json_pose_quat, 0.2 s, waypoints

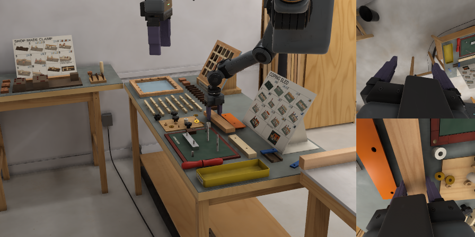R 378 -577 34, 0 -1 -100, 84 55 0, 49. L 371 466 632, 0 0 -100, 0 -100 0, 94. Base. Camera 62 1597 883, 21 -91 -36, -98 -22 -2
{"right": {"position": [0.378, -0.577, 0.034], "rotation": [0.001, 0.476, 0.879, -0.003], "gripper": 0.049}, "left": {"position": [0.371, 0.466, 0.632], "rotation": [0.000, -1.000, 0.000, 0.000], "gripper": 0.094}, "base": [0.000, 0.000, 0.000]}

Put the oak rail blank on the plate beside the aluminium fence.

{"right": {"position": [0.378, -0.577, 0.075], "rotation": [-0.001, 0.476, 0.880, -0.002], "gripper": 0.040}}
